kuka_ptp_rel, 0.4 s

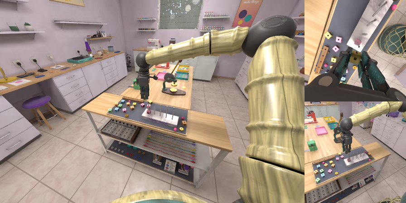R joints 131 30 53 101 -57 -73 -16, 732 -94 199, 0 0 -100, -94 34 0, 27. Torso joints 494. Base. Head -12 36. Camera 136 -19 578, 79 -17 -59, -21 -98 0

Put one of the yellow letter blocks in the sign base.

PTP_REL {A1 3.47, A2 3.88, A3 -2.88, A4 4.39, A5 -0.04, A6 0.20, A7 9.99}
GRIP(0.0)
